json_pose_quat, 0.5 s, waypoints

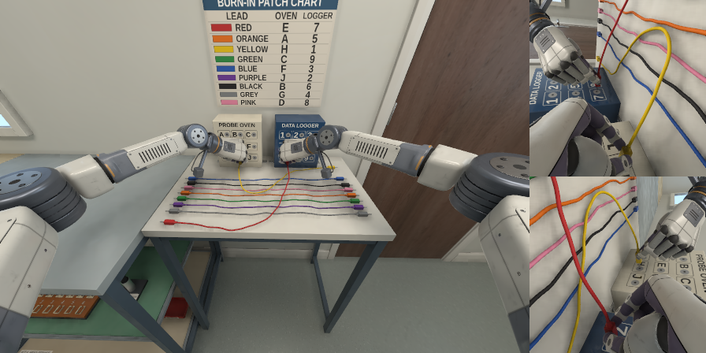R 748 -89 55, 71 2 -71, -4 100 -1, 1, tips 16 36 124, 16 58 125, 6 45 64, -10 43 56, -22 42 51. L 749 99 57, 71 -5 -71, 7 100 0, 0, tips 16 -37 124, 17 -58 125, 6 -45 62, -10 -43 56, -22 -41 51. Base. Head 0 34. Camera 139 0 399, 83 0 -56, 0 -100 0
{"right": {"position": [0.748, -0.089, 0.055], "rotation": [0.382, -0.018, 0.924, 0.004], "gripper": 0.001, "thumb": [0.016, 0.036, 0.124], "index": [0.016, 0.058, 0.125], "middle": [0.006, 0.045, 0.064], "ring": [-0.010, 0.043, 0.056], "little": [-0.022, 0.042, 0.051]}, "left": {"position": [0.749, 0.099, 0.057], "rotation": [0.383, 0.031, 0.923, -0.014], "gripper": 0.000, "thumb": [0.016, -0.037, 0.124], "index": [0.017, -0.058, 0.125], "middle": [0.006, -0.045, 0.062], "ring": [-0.010, -0.043, 0.056], "little": [-0.022, -0.041, 0.051]}, "base": [0.000, 0.000, 0.000], "head": [0.001, 0.599]}

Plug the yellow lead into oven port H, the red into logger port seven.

{"right": {"position": [0.757, -0.089, 0.055], "rotation": [0.382, -0.017, 0.924, 0.004], "gripper": 0.000, "thumb": [0.017, 0.042, 0.122], "index": [0.017, 0.051, 0.123], "middle": [0.006, 0.045, 0.063], "little": [-0.021, 0.042, 0.051]}, "left": {"position": [0.758, 0.099, 0.057], "thumb": [0.019, -0.053, 0.118], "index": [0.019, -0.042, 0.119], "middle": [0.006, -0.045, 0.063], "little": [-0.021, -0.041, 0.052]}, "head": [-0.001, 0.600]}
